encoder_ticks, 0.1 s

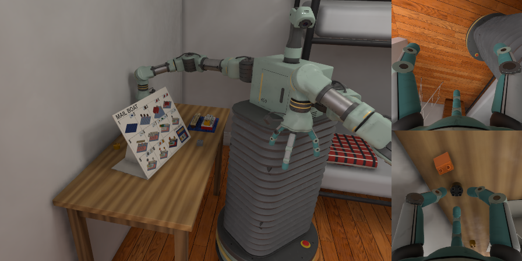R joints 82 76 -98 57 124 -90 -81, 405 -683 55, 0 0 -100, 5 100 0, 46, tips 0 -31 147, 27 16 146, -27 15 146. L joints 87 63 -55 140 -124 144 -67, 300 285 258, 0 0 -100, 0 -100 0, 142, tips 0 82 147, 71 -41 147, -71 -41 147. Torso joints 254. Base. Camera 968 775 714, -48 -76 -44, -85 53 2
2980,2909,935,2693,3457,1024,1131,46,0,-31,147,27,16,146,-27,15,146,3032,2770,1417,3639,643,3691,1285,142,0,82,147,71,-41,147,-71,-41,147,254,0,0,2048

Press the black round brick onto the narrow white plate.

2937,2895,932,2678,3450,1075,1103,46,0,-31,147,27,16,147,-27,15,146,3032,2770,1417,3639,643,3691,1284,142,0,82,147,71,-41,147,-71,-41,147,254,0,0,2048
